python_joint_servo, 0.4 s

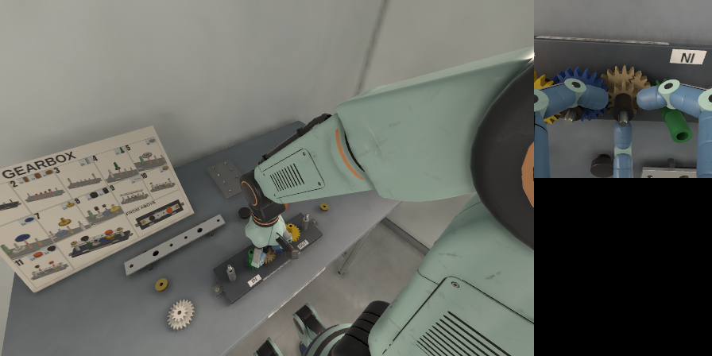R joints -1 -10 138 0 41 -61, 260 5 46, 0 0 -100, 47 88 0, 30, tips 0 -24 133, 20 11 133, -20 12 133. Torso joints 165. Base. Camera 46 161 569, 58 -43 -69, -60 -80 0
arm.servo_j([-0.014, -0.179, 2.416, 0.002, 0.710, -1.069])
arm.gripper.move(0.030)
arm.move_thumb(0.000, -0.024, 0.133)
arm.move_index(0.020, 0.011, 0.133)
arm.move_middle(-0.020, 0.012, 0.133)
torso.move(0.165)
base.move(0.000, 0.000, 0.000)

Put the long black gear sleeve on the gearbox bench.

arm.gripper.move(0.014)
arm.move_thumb(0.000, -0.016, 0.133)
arm.move_index(0.013, 0.007, 0.133)
arm.move_middle(-0.012, 0.007, 0.133)
